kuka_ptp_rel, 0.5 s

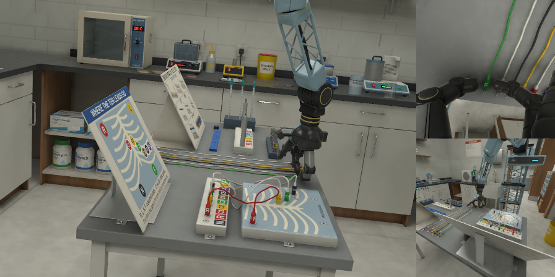R joints 16 86 -34 113 -55 -34 121, 356 -396 816, 0 -12 -99, 3 -99 12, 25, tips 0 -25 158, 30 125 157, 0 23 160, -30 125 157. Torso joints 830. Camera 908 1138 1298, -15 -96 -24, -99 13 9

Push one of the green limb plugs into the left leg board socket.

PTP_REL {A1 -0.54, A2 0.71, A3 0.30, A4 -0.20, A5 0.97, A6 -0.08, A7 -0.09}
GRIP(24.9)
